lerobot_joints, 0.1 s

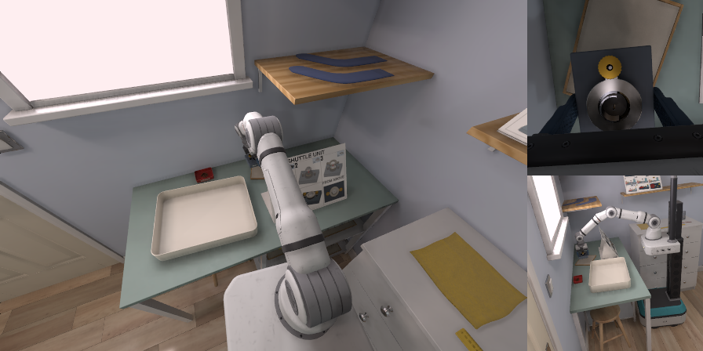R joints -3 65 61 -19 55 96, 770 -19 103, 3 -27 -96, -99 -15 1, 90. Torso joints 598. Base. Head -14 48. Camera 4 131 828, 65 -16 -74, -24 -97 0
{"j1.pos": -3.3, "j2.pos": 64.9, "j3.pos": 60.7, "j4.pos": -19.2, "j5.pos": 54.9, "j6.pos": 96.1, "grip.pos": 82, "t1.pos": 598.2, "forward.pos": 0.0, "left.pos": 0.0, "turn_left.pos": 0.0, "pan.pos": -13.9, "tilt.pos": 48.0}

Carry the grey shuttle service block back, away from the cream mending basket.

{"j1.pos": -0.6, "j2.pos": 69.1, "j3.pos": 52.9, "j4.pos": -18.9, "j5.pos": 57.1, "j6.pos": 92.5, "grip.pos": 68, "t1.pos": 599.0, "forward.pos": 0.1, "left.pos": 0.0, "turn_left.pos": 0.0, "pan.pos": -13.8, "tilt.pos": 47.9}
